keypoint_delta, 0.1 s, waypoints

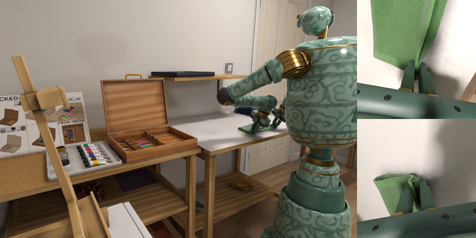R 638 379 1404, -22 90 38, 47 44 -77, 14. L 456 378 1282, -23 90 37, 47 43 -77, 9. Base. Camera 397, 0 23 97, 100 0 0

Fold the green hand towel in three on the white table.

R499501502504505493499500499 L499501502501499500505504494 B500500500
